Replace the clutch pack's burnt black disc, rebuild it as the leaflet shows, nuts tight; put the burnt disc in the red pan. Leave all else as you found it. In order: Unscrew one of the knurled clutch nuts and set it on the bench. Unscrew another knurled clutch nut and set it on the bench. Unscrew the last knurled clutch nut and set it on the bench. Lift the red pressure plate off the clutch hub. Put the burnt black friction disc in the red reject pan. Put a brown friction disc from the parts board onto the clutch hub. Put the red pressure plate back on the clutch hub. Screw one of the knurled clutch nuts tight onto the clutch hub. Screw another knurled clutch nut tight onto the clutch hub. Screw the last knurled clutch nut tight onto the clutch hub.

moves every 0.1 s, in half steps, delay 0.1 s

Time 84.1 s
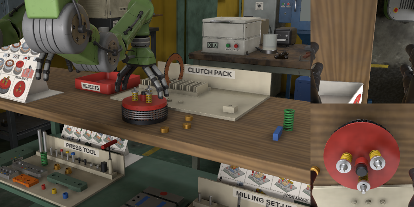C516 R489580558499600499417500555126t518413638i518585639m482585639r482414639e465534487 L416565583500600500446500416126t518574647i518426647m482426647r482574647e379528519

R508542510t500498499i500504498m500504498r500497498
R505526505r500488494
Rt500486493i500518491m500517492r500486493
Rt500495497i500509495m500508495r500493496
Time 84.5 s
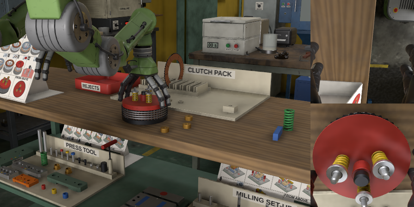C516 R490586559500600500417500555126t518412638i518587638m482587638r482412638e465536488 L416565582500600500446500416126t518574647i518426647m482426647r482574647e379528519

Ri500502499m500502499r500498499
hold
hold
R497496493r500501500
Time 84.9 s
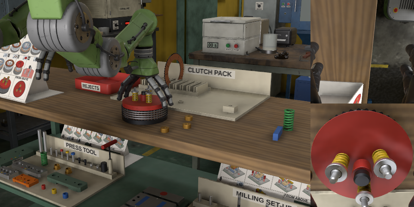C516 R490586560500600500417500555126t518410636i518589637m482589637r482410637e465537487 L416565583500600500446500416126t518574647i518426647m482426647r482574647e379528519

hold
R501498496
hold
hold
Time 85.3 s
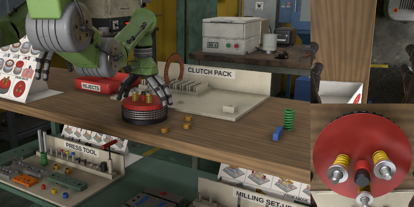C516 R490586559500600500417500555126t518410637i518589637m482589637r482411637e465537487 L416565582500600500446500416126t518574647i518426647m482426647r482574647e379528519

hold
R500498500t500505504i500494504m500493504r500504503
R500496502t500511508i500488508m500488508r500509507
Rt500512508i500488508m500487508r500510507
Rt500512506i500488506m500489506r500511507
